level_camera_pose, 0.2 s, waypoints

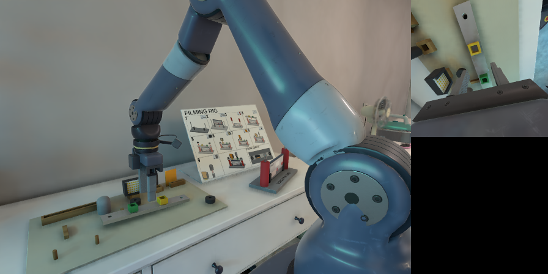R -165 283 592, -4 100 -3, 58 0 -81, 52. Base. Camera 1263, 0 21 98, 100 1 0
R459571398496600497558500419052 B500500500

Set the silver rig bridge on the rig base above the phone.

R459574398495600497558501418052
